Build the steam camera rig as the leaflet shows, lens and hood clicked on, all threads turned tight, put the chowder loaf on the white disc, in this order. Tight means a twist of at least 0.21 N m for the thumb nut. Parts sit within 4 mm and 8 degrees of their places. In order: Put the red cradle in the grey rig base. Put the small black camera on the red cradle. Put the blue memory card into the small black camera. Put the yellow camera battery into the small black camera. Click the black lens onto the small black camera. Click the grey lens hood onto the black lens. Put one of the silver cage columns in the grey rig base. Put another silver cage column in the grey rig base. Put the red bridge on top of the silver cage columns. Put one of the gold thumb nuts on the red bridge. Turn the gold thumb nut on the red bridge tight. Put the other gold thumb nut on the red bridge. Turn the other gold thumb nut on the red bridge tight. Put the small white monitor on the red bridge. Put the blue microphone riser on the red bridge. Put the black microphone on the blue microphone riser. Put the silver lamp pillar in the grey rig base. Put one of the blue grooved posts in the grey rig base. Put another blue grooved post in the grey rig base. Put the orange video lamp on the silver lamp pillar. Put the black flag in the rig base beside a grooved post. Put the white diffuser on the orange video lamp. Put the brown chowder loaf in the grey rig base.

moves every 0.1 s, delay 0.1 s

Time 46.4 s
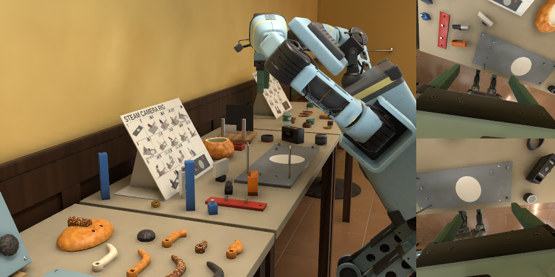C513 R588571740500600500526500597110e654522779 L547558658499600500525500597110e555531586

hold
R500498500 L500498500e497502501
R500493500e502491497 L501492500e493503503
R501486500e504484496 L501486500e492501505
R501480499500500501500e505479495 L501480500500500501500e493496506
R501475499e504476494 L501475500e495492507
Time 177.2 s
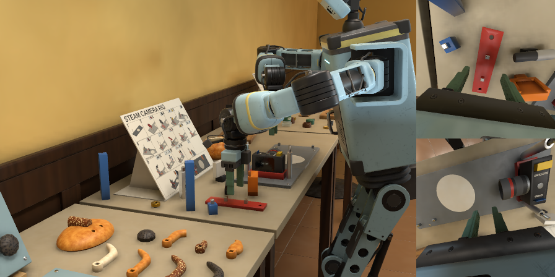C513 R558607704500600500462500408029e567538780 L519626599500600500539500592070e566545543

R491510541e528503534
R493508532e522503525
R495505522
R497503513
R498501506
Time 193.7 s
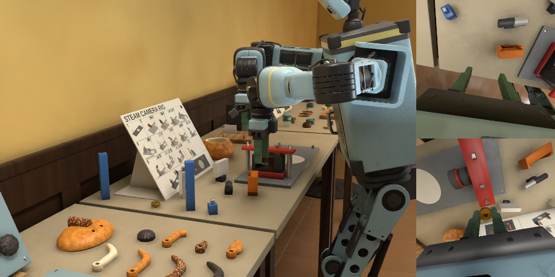C513 R533595671500600500461500408025e554533745 L540604603500600500537500593059e576539536

hold
hold
R500500500
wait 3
R500504500
R500509500
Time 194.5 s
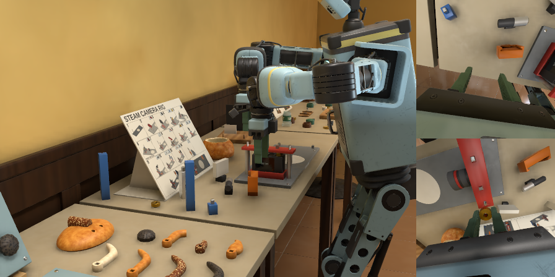C513 R533596671500600500461500408025e554533744 L540604603501600500537500593059e576539536

R500515500
R500517500
R501515500
R501512500
R500509500
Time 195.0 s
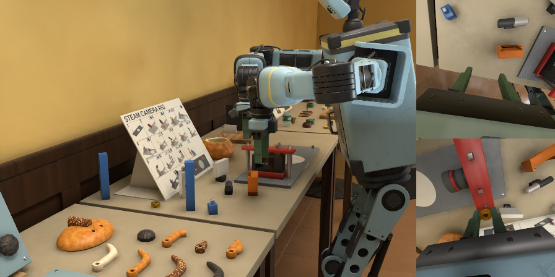C513 R533604671500600501461500408025e553537744 L540604603501600500537500593059e576539536

R500506500500500499500
R500505500
R500504500
hold
hold
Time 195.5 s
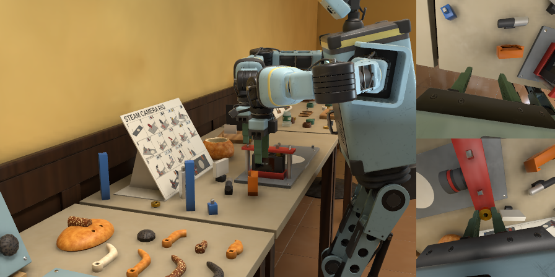C513 R533607671501600501461501408025e553539744 L540604603501600500537500593059e576539536

hold
R500502500
R500505500
R500505500
R499504500
R500502500
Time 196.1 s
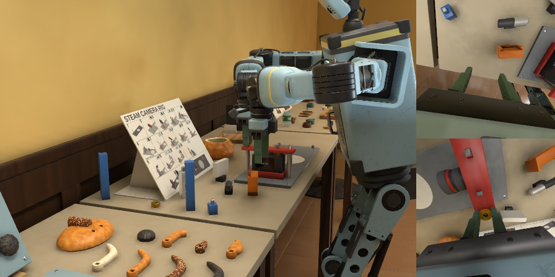C513 R533608671501600501461501408025e553540744 L540604603501600500537500593059e576539536

hold
hold
R500501500500511500500e499497499
R500501500500525500500
R500500500501539500500
R500500500501550500500
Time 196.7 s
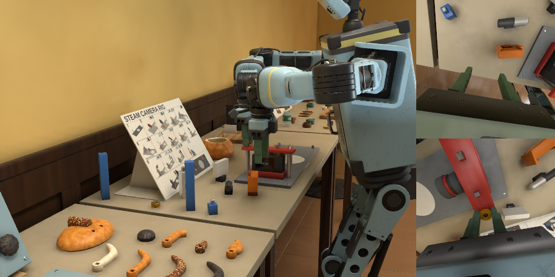C513 R533608671500600501439501421025e553540744 L540604603501600500537500593059e576539536

R500500500500554500500e500498499
R500501500500555500500
R499501500500555500500
R499501500500555500500e500498499
R499501500500555500500
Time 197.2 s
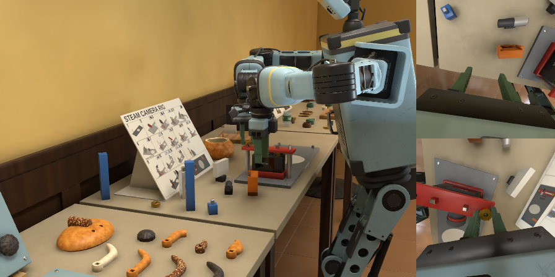C513 R533608671500600501400500500025e553540744 L540604603501600500537500593059e576539536

R499501500500555500500
R499501500500556500500e500499499
R499501500500556500500
R499501500500555500500
R499501500500555500500e500498499
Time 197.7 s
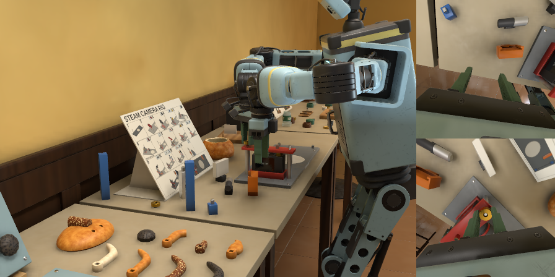C513 R534608671500600501459499591025e553539743 L540604603501600500537500593059e576539536

R499501500500555500500
R499501500500555500500
R499501501500556500500e500498500
R499501501500555500500
R499501501500555500500
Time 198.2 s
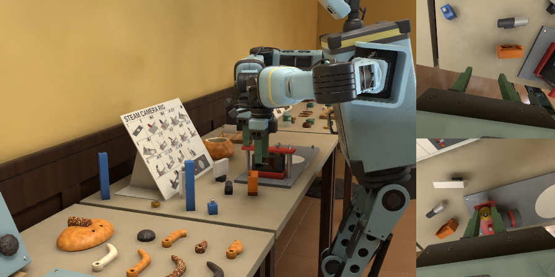C513 R534608671500600501550499587025e553538743 L540604603501600500537500593059e576539536

R499501501500553500500e500498500
R499501501500544500500
R499501501500532500500
R499501501500517500500
hold
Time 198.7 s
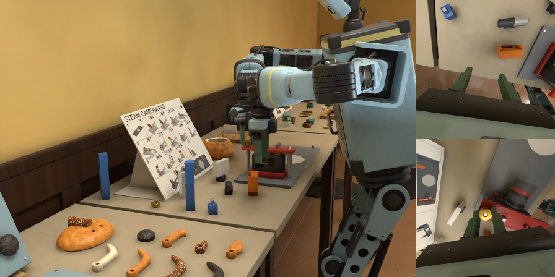C513 R533609671500600501599500515025e553537743 L540604603501600500537500593059e576539536

hold
R499501501500500500512
hold
R500500500
hold
